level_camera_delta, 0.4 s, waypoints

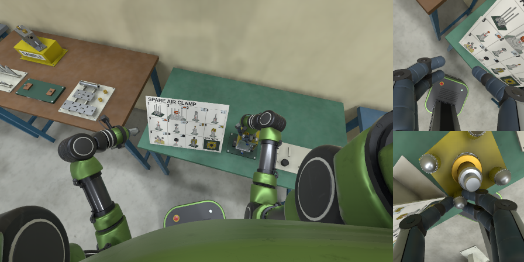R 231 814 383, 0 100 0, 71 0 -71, 9, tips 0 -14 145, 12 13 146, -12 11 146. L -275 660 302, -6 92 40, 88 -14 46, 39, tips 0 29 146, 12 -27 146, -12 -28 146. Base. Camera 1001, 0 89 45, 100 0 0

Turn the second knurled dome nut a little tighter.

R500499500500543500491t500526486i500479491m500481490 L500500500500500500501t500500500i500500500m500499500 B500500500
